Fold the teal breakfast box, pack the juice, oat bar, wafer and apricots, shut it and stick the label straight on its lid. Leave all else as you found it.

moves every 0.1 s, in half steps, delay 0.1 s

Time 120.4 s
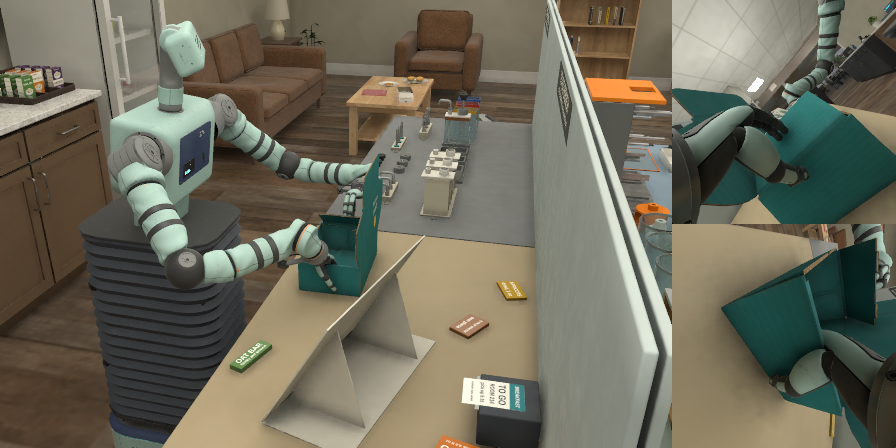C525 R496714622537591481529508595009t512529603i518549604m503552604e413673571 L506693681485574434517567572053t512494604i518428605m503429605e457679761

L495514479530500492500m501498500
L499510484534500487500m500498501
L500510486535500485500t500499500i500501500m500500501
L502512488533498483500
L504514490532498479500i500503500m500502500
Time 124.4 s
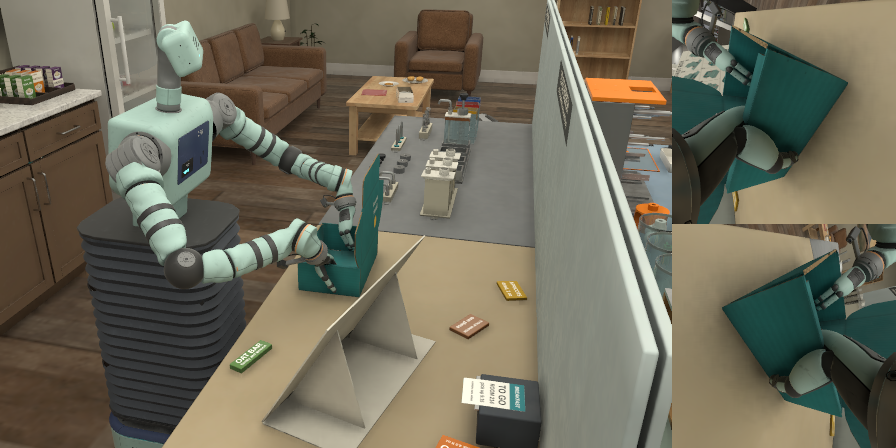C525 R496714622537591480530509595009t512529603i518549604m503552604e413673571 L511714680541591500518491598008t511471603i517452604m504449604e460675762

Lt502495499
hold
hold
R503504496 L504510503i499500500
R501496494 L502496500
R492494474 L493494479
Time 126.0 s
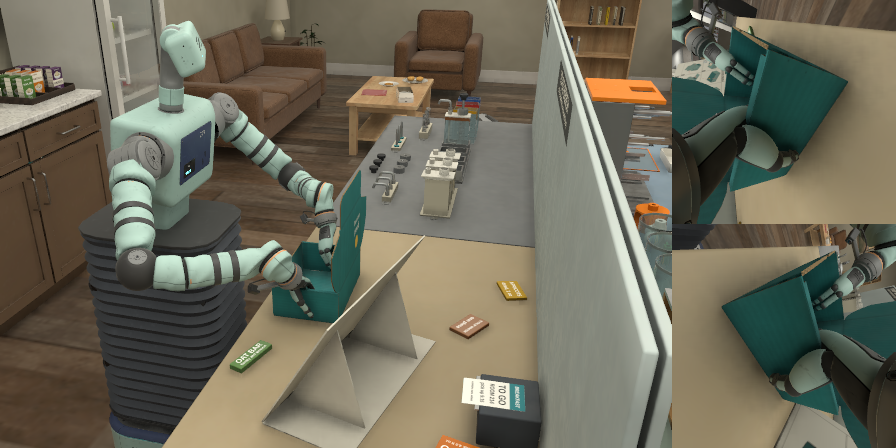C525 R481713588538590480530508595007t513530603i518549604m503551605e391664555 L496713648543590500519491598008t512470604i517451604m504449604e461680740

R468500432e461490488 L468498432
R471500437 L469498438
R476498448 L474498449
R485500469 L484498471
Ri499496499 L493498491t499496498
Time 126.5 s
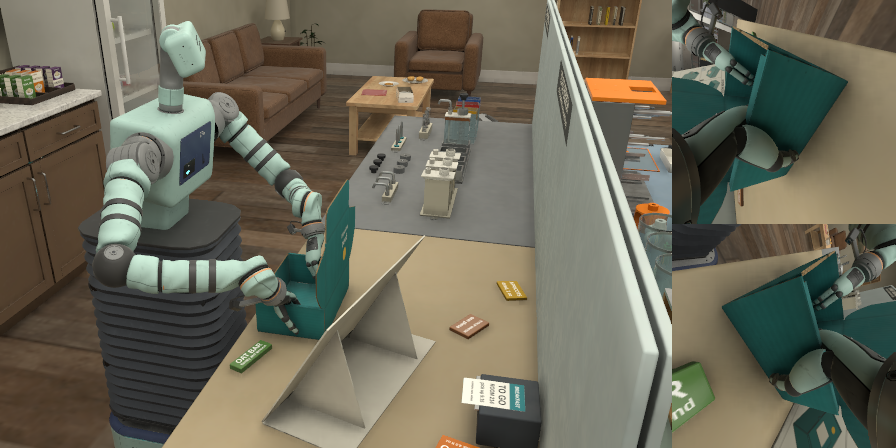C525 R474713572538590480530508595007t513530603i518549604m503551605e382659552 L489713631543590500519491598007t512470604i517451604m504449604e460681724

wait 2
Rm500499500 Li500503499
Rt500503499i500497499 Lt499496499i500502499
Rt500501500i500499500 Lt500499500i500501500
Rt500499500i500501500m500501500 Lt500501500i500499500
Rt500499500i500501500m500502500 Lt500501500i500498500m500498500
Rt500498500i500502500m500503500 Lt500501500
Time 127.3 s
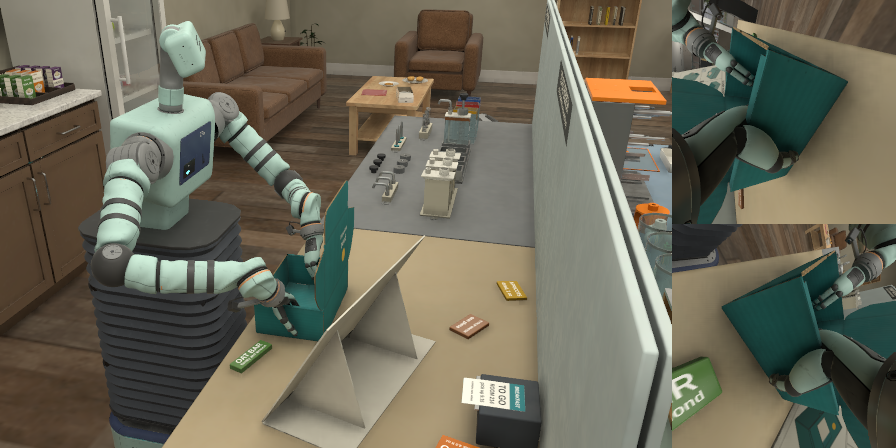C525 R473713571538590480530508595008t513530603i517550605m503551605e381659551 L488713631543590500519492598009t512471604i517451604m504449604e460681723

Rm500502500 Lm500499500
R500494502t500498500i500502500m500502500 L499496504t500502500i500498500m500498500
R500476502t500497500i500503500m500503500 L499478504t500503500m500498500
R499456504i500502500m500502500 L499456504t500503500i500498500
R497444504t500494500i500505500m500505500 L498442502t501506501i500495501m500495501
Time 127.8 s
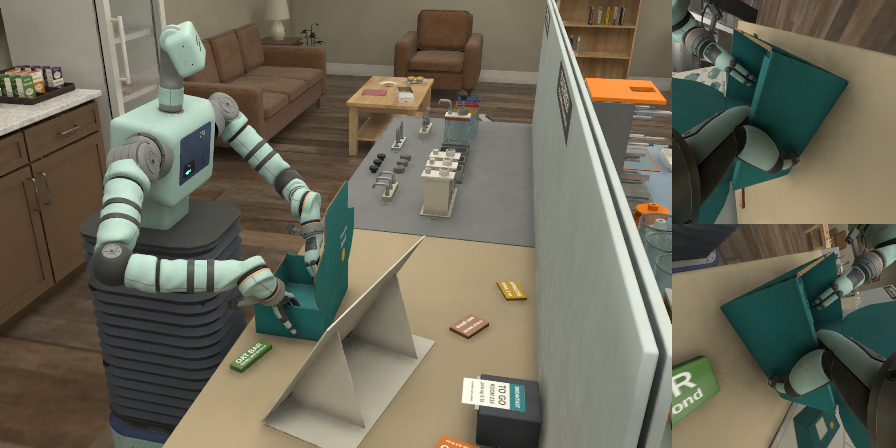C525 R473711571538590480529508595014t513527603i517553605m503554605e381658551 L488711631543590499519492598014t512474604i517448604m504447604e460680723

R497438504m500503500 L498438502t501504501m500496501
R500438502t500492501i500507501m500506501 L498440502t501507501i500492501m500493501
R500442502t500496501i500504501m500502501 L498442502t500503500i500497500m500498500e512482488
R499448504t500494501i500506500m500505500 L499448504t500506500i500493500m500494500
R497450504502502500500t500498501i500502500m500502500 L501450508500498500500t500502500i500499500m500499500
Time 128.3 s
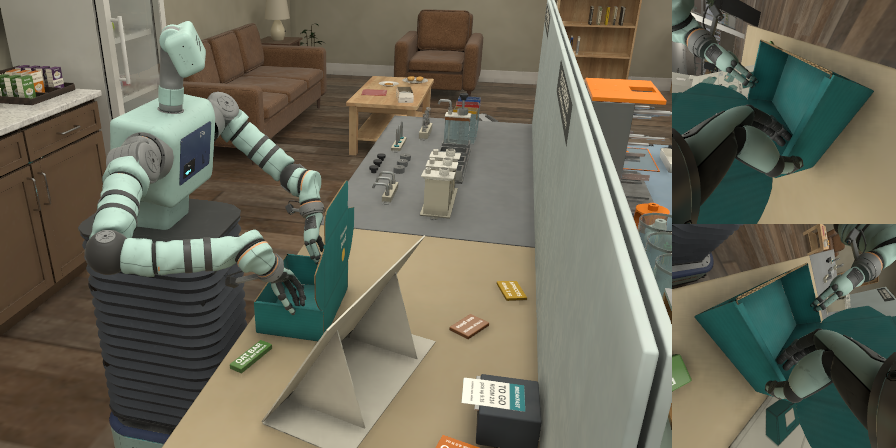C525 R473696571538590480529508595029t512519604i517560606m503560606e380649548 L488696631543590499519492598028t513481605i517441605m504440605e464675722

R495440507504510503500t500494500i500506500m500506500 L504448527497488504500t500506500i500494500m500494500
R494424513507518505500t500498500i500501500m500501500 L506444550495480509500t500502500i500498500m500498500
R490410523513530510500t500494500i500506500m500506500 L511442575494472513500t500507500i500493500m500493500
R488398526516538513500t500499500i500501500m500501500 L517442596494462515500t500502500i500498500m500498500
R487394528518542515500t501494500i500506500m500506500 L518442602491458517500t500507500i500494500m500494500
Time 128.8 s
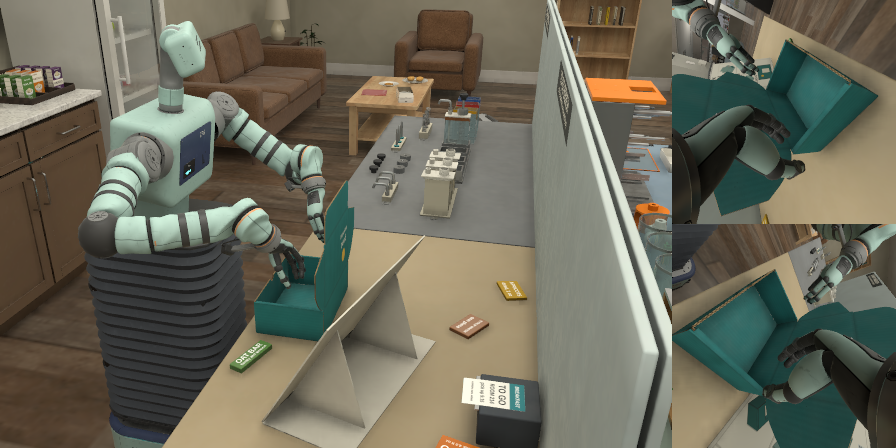C525 R472678574531593481543504590039t512513605i517565605m503565606e380636545 L490681641538593501506496600039t512486605i517435605m504435605e469671728

R485394528518544515500t501498500i500501500m500501500 L518442602491458519500t500502500i500498500m500499500e511480571
R486394526518544513500t500493500i500506500m500507500 L520442604491458519500t500507500i500493500m500494500e511472573
R486394526520542513500t500498500i500502500m500502500 L518442604493458517500t500502500i500498500m500498500e510462578
R486394526520542515500t500493500i500507500m500507500 L518442604493458517500t500507500i500494500m500493500e508454580
R486396526518542515500t500497500i500503500m500503500 L520442604491458519500t500503500i500498500m500497500e501448583
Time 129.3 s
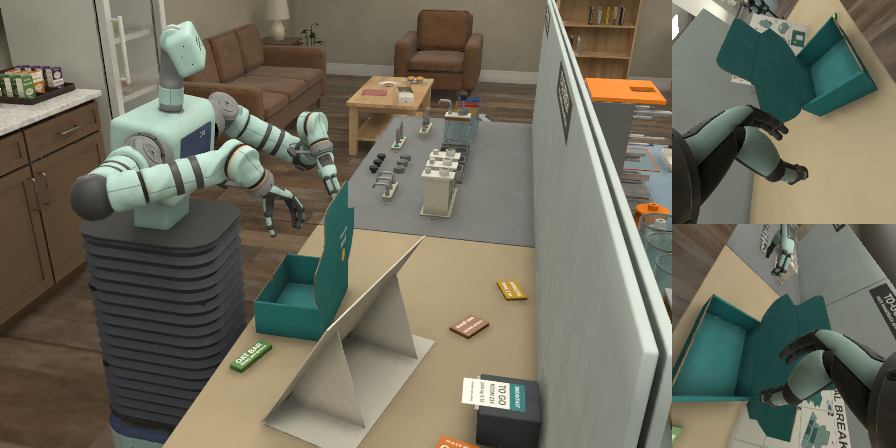C525 R468649581512599488575499566052t513507605i518571606m503572606e379617545 L495666669521598505467503594053t512493605i518428605m504428605e472664749

R486406522516538513500t500493500i500507500m500507500 L520442606491458519500t500507500i500494500m500493500e495444586
R489422519513532510500 L518442604493460517500t500503500i500497500m500497500e487442583
R492454511507518505500 L516448590494464515500t500505500i500495500m500495500e485446571
L513458571494470513500e483456556
L506476541497484508500e489476531
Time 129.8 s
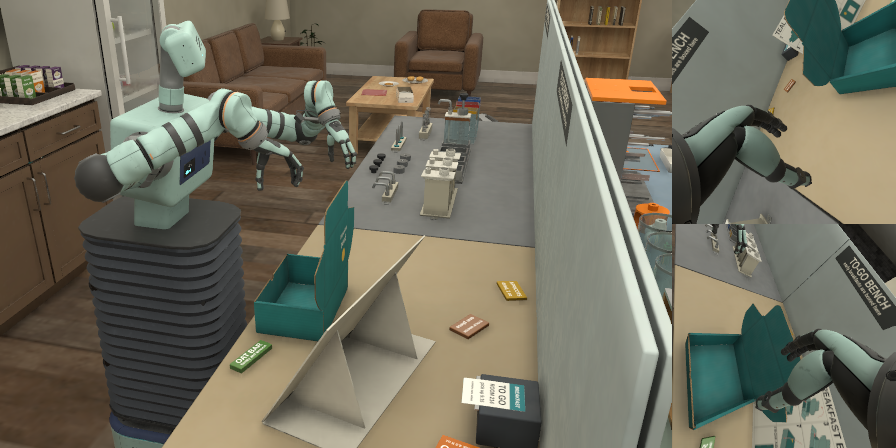C525 R465627587500600499592500540066t513500605i518579606m503579606e382609547 L500651696504600501434502575065t512500605i518422605m504422605e470650771

Li500499500
hold
hold
L498496502
R497496504
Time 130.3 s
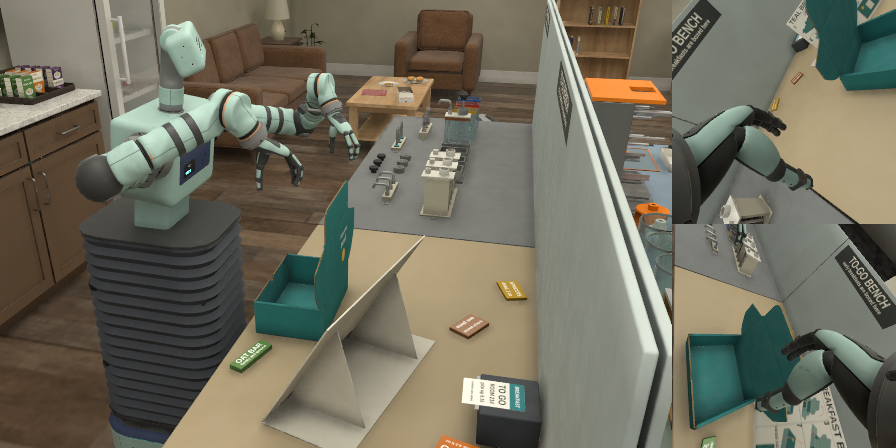C525 R465627586500600499592500540067t513499605i518579606m503579606e382609547 L501649701500600500429500571070t512502605i518419605m504419605e469647776

B500499500
B499495502
B499489504
B499483506
R495500491502502500500 B498477508
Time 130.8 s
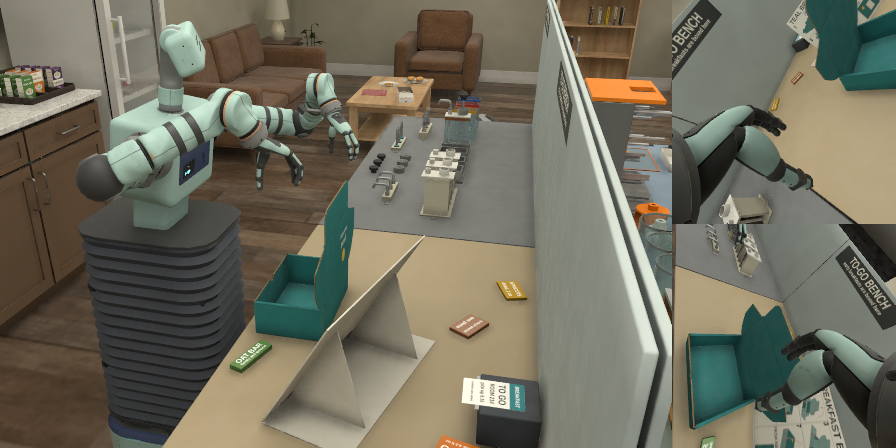C525 R465627586500600499591500540067t513499605i518579606m503579606e382609545 L501649700500600500429500570070t512502605i518419605m504419605e467647774

B497471510
B497466512
B497461514
R498498500 B497456516
B497452518
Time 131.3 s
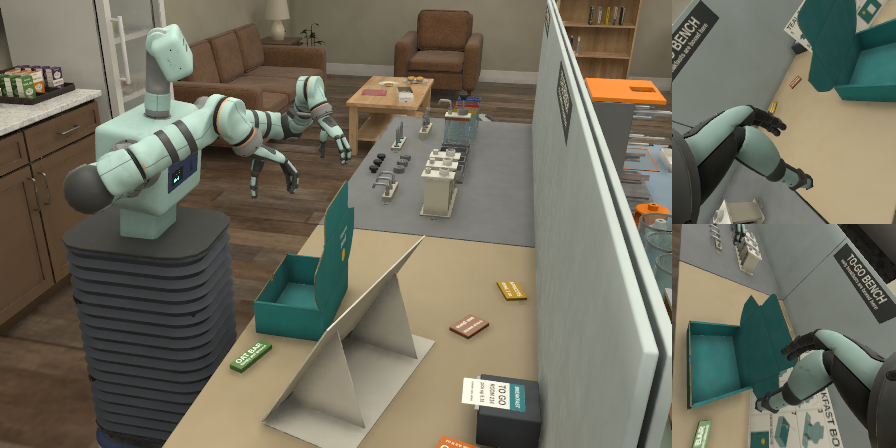C525 R463627573500600500590500543067t513499605i518579606m503579606e383609529 L494648689500600500426500567070t512502605i518419605m504419605e458647762

B496447519
B495443521
B496440522
B496437523
B495434524
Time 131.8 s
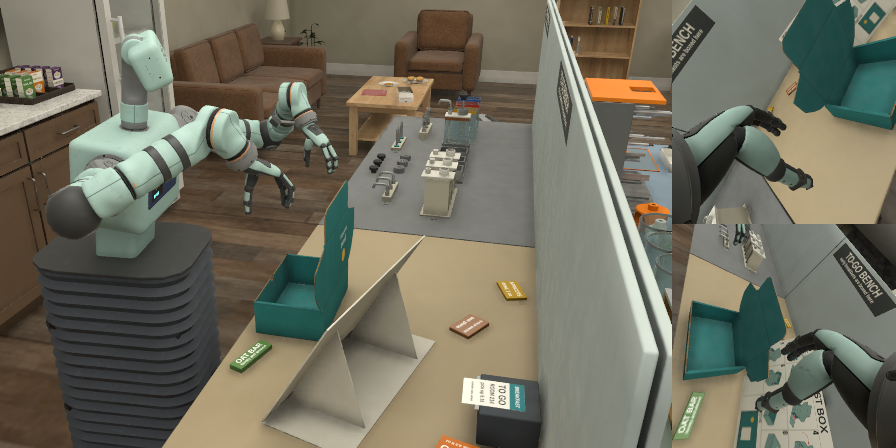C525 R462627552500600500587500550067t513499605i518579606m503579606e385609502 L484648669500600500421500561070t512502605i518419605m504419605e442647739

B495432524
B495430525
B495429526
B495428526
B495428526
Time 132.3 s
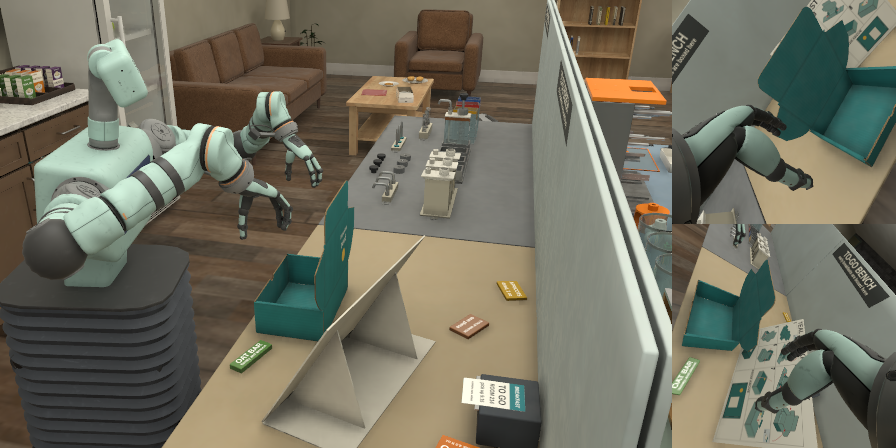C525 R463627524500600500581500558067t513499605i518579606m503579606e392609467 L474648643500600500415500553070t512502605i518419605m504419605e425647709

B495428526
B495428526
B495429526
B495431525
B496433524
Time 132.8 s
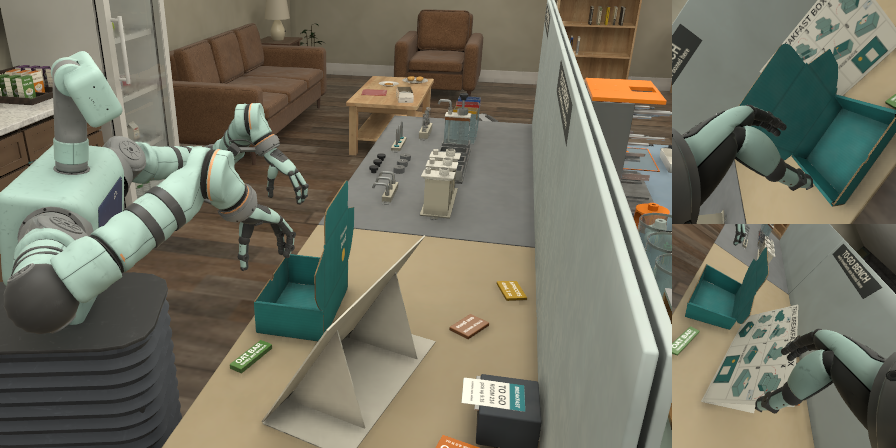C525 R467627495500600500575500566067t513499605i518579606m503579606e401609432 L465648615500600500411500545070t512502605i518419605m504419605e411647676

B496436523
B495439522
B496442521
B496446520
B496450518
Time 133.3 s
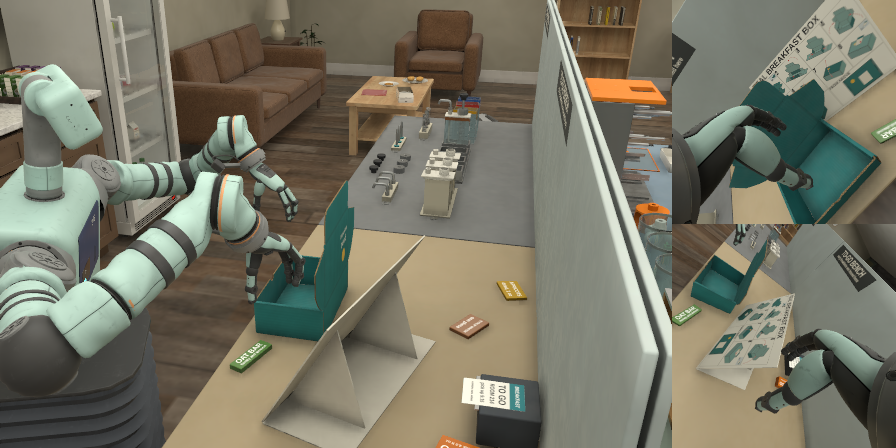C525 R473627470500600500569500572067t513499605i518579606m503579606e413609401 L461648589500600500407500537070t512502605i518419605m504419605e401647646

B497454516
B497459515
B497465513
B497470511
B498475509
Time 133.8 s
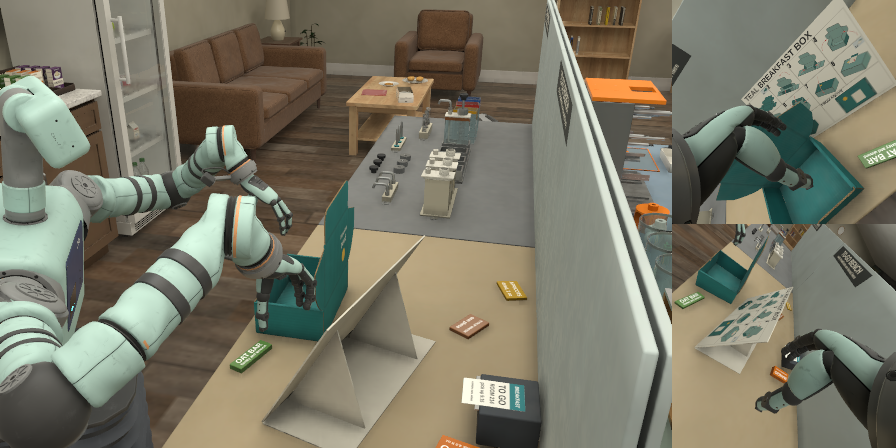C525 R478628453500600500564500576067t513499605i518579606m503579606e423610381 L459648571500600500405500531070t512502605i518419605m504419605e395647624

B498481507
B499486505
B500492503
hold
hold
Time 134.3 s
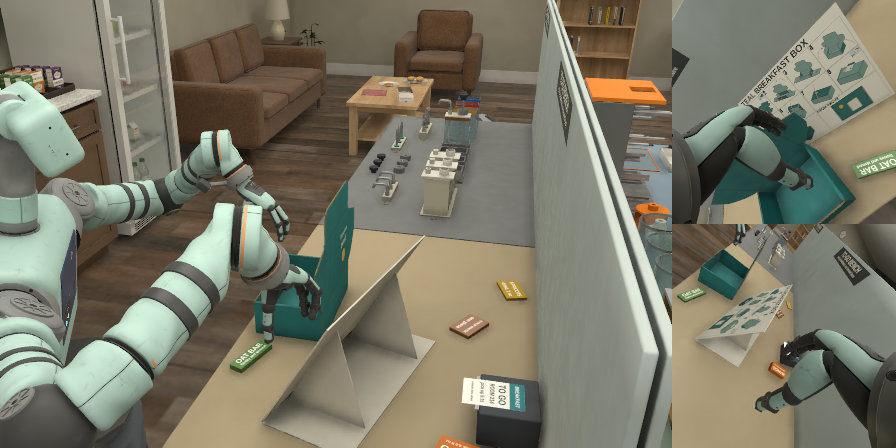C525 R481628447500600500562500578067t513499605i518579606m503579606e427609373 L458648564500600500404500528070t512502605i518419605m504419605e394647615

hold
hold
hold
hold
hold
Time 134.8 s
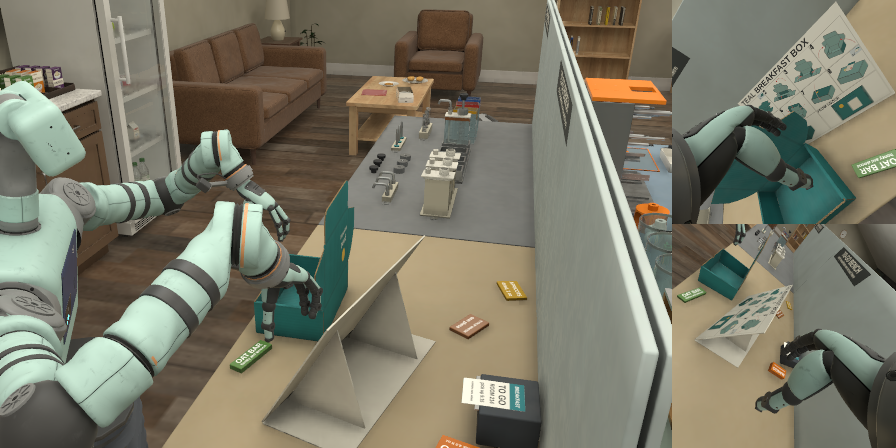C525 R480627447500600500562500578067t513499605i518579606m503579606e427609373 L458648565500600500404500528070t512502605i518419605m504419605e394647615

hold
hold
R498500500 L498500500e497494504
R500512500e506514501 L498512500e487474520
R500528500e508530501 L500528500e479468531
